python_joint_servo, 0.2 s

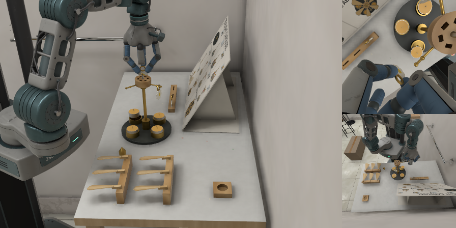R joints 14 -99 20 82 0 78 -128, 256 370 188, 0 0 -100, -84 -55 0, 13, tips 0 -16 157, -23 0 98, 0 16 158, -51 0 158. Torso joints 577. Base. Camera 1058 -693 803, -47 72 -52, 85 53 -3
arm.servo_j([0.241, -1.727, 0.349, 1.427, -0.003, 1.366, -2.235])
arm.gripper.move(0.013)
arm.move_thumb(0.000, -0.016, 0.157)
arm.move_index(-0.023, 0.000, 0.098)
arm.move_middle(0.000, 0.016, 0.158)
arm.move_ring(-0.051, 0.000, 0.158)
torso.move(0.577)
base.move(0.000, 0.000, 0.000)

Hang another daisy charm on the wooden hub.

arm.servo_j([0.284, -1.745, 0.317, 1.477, -0.005, 1.348, -2.338])
arm.gripper.move(0.000)
arm.move_thumb(0.000, -0.010, 0.155)
arm.move_middle(0.000, 0.005, 0.153)
arm.move_ring(-0.052, 0.000, 0.158)
